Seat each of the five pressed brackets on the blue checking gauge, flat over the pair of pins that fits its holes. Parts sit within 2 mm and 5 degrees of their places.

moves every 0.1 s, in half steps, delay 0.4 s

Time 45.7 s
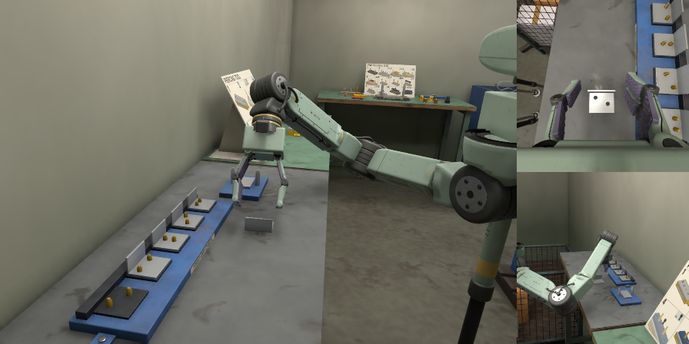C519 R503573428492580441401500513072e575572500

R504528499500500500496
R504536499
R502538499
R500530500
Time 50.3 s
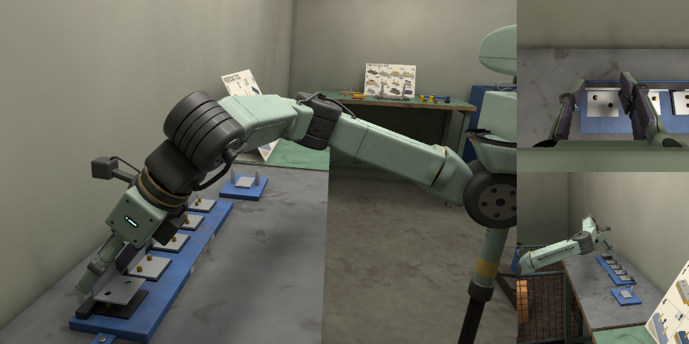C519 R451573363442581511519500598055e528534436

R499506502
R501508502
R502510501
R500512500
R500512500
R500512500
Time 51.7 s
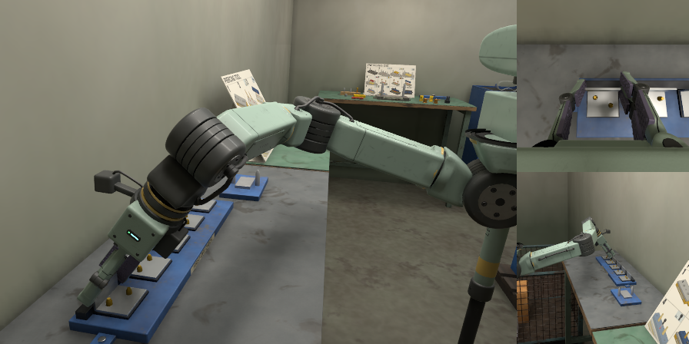C519 R451578364442580511519500598055e527537437

hold
R500482500
R502460501500498500504
R508438502500492500500
R517432507500482500500
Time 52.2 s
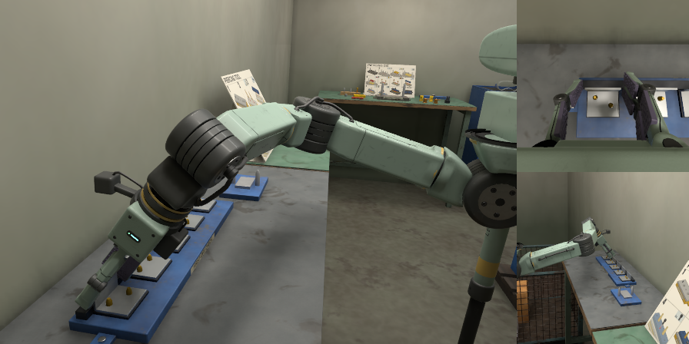C519 R451578364442580511519500598066e527537437

R534434512500472500500
R550448516500466500500
R561462519500464500500
R567474521501462498500
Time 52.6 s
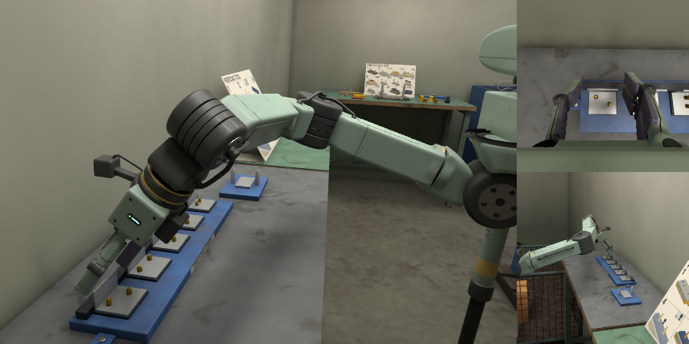C519 R451571364441580510517500599070e529533437

R571482522501462498500
R565488520501466498500
R553492517499474498500
R538494513499486498500
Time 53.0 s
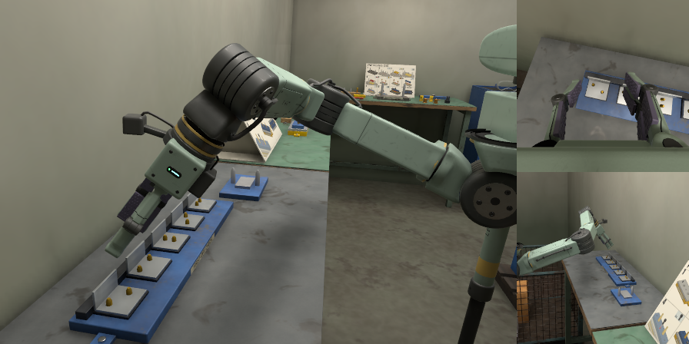C519 R461559367440580497494500600070e534529449

R521498506501494498500
hold
hold
hold
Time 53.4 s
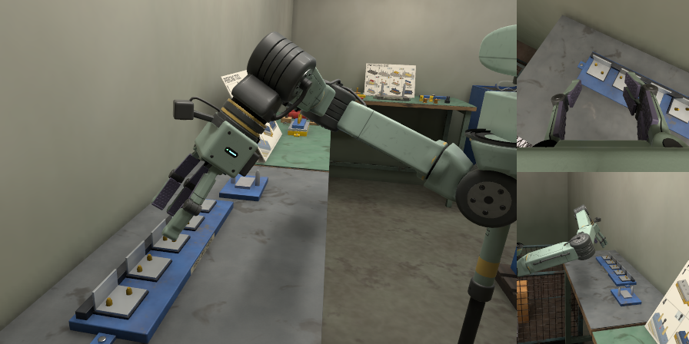C519 R473556371443580484472499596070e540531463

hold
hold
hold
hold
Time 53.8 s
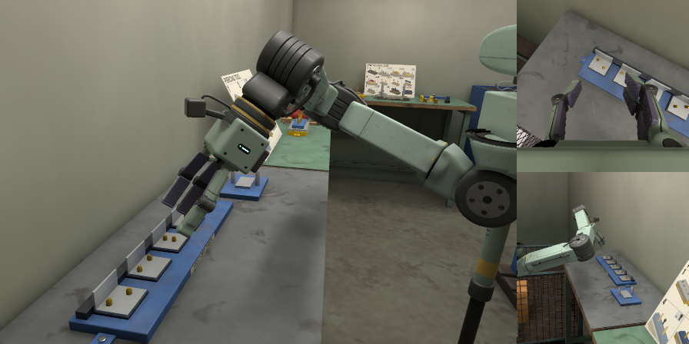C519 R477555372444581481468500595070e541531465

hold
hold
hold
hold
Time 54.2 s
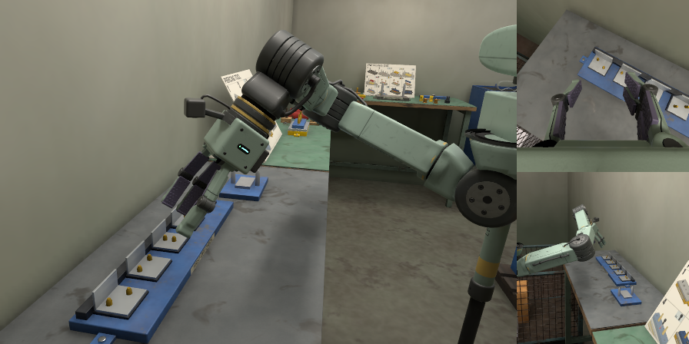C519 R477555372444581481468500595070e541531465

hold
hold
hold
hold
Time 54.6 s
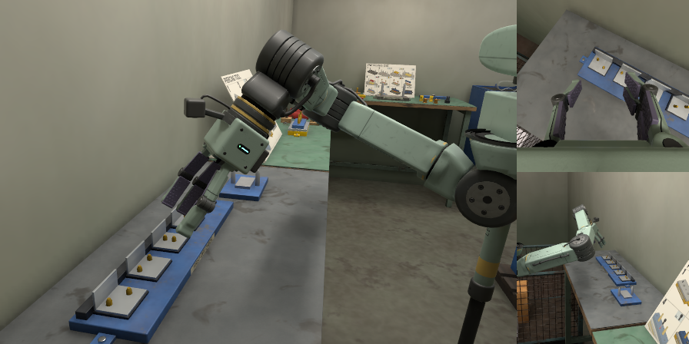C519 R477555372444581481468500595070e541531465

done
